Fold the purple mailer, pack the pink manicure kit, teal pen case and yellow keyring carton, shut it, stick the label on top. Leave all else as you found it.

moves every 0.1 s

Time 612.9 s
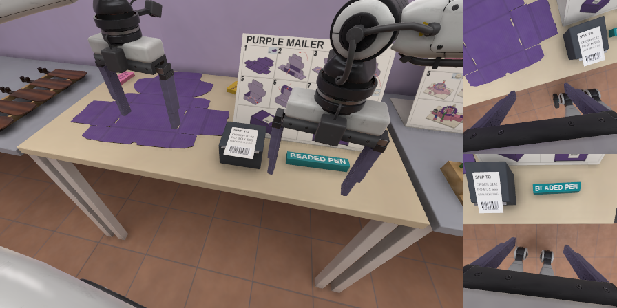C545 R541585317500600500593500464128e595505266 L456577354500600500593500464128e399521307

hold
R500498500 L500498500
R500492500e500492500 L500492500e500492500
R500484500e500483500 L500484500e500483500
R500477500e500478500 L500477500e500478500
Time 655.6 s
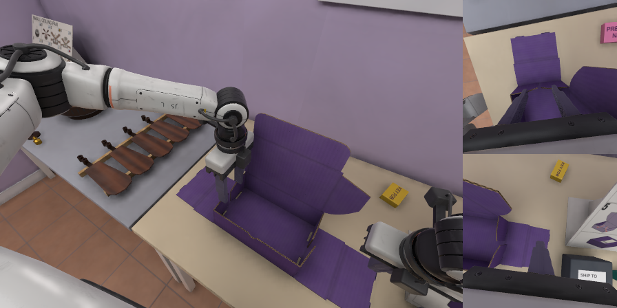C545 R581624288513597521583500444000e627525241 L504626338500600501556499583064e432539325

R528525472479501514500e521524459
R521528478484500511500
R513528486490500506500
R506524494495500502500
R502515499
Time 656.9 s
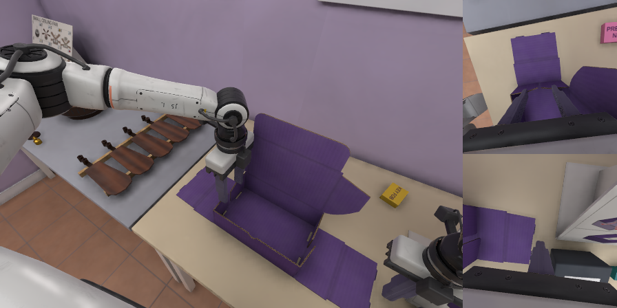C545 R590638280500600500583500444000e633535231 L504626338500600501556499583064e432539325

hold
hold
R498509501501501501510
R495517501502501502507
R496516500501500502500
R498511501
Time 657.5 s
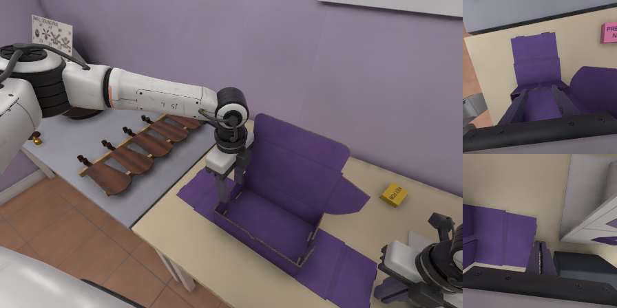C545 R588643280498600501582503443004e633537231 L504626338500600501556500583064e432539325

R498506502
R498505502500500500508
R498505502
L498508498
hold
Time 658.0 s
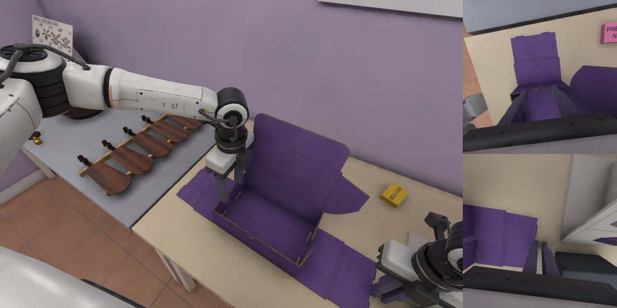C545 R588643281499600501582502443010e632538233 L504626338500600501556499583064e433539325

R499504501
R499500501501500502500
R498496502
R496490503502500503500
R495484504503500504500
R492479507504500506500
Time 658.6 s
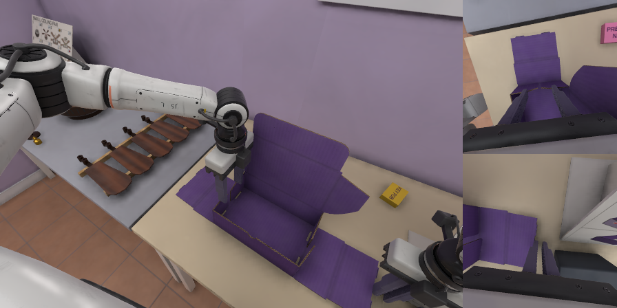C545 R587640281495600503582506443011e633537229 L504626338500600501556499583064e432539325

R488476510505500507500
R482475514505500508500
R480477514505500507500
R490480507e502492492
R503486498501500502488e502493488
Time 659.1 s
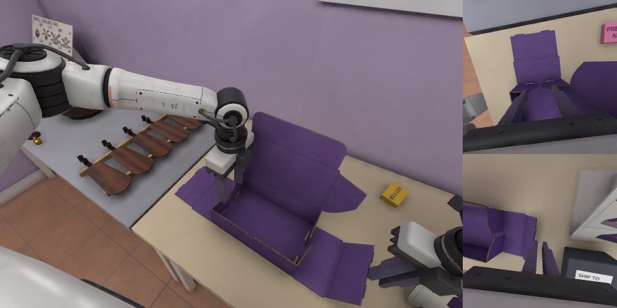C545 R581628285486598510581518444012e635533224 L504626338500600501556499583064e432539325

R512499492498500498500
R516514490496499494500
R514524491495500493500
R509527495496500495500
R503528498498501498500
